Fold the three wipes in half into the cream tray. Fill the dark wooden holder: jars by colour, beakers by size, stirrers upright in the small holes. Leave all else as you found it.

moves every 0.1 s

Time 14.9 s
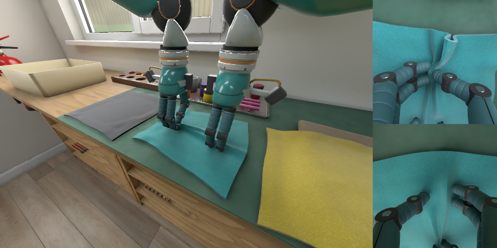C535 R522546307500600500449500414031t500484646i512533647m488532647e577477258 L494548323500600500551500586000t500504639i512486644m488487644e428456317 E525535

Rt500507499 Lt500482490m500519492
R501504500t500507499 Li500520492
Rt500508497i500494499m500494499 L500503501
Rt500519490i500484496m500483496 Lm500520491
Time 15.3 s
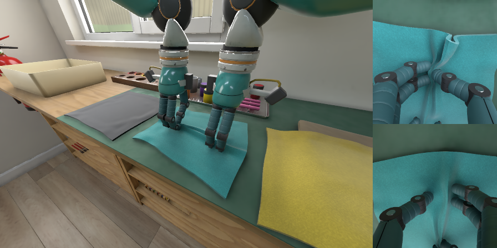C535 R522547307499600500449499414024t500491645i512532647m488531647e577477258 L494548323500600500551500586000t500504640i512486644m488487644e428456317 E525535

Rt500528482i500474492m500474492 Lt500481489i500521491
Rt500527482i500473492m500473491 L500503500
Rt500518488i500479493m500479492
Rm500480493 L500503500
R501502501 Lm500521491
R501503501t500518489i500481494
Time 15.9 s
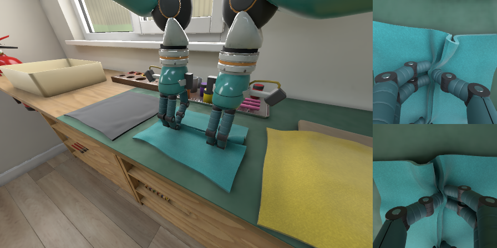C535 R522547307500600500449500414000t500504639i512520644m488521645e577478258 L494548323500600500551500586000t500504640i512487645m488487645e428455317 E525535

Rm500479493
R501503501t500518488i500481493 L500503501
Rt500519487i500480492m500478492 Lt500480488i500522490
hold
R501504501 Lm500521490
Ri500479493
Rm500477492
R501503501
Ri500479492
Rt500520486m500477491
Ri500479492
hold
hold
R501503501 L500503500
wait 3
R501502501 L500501501
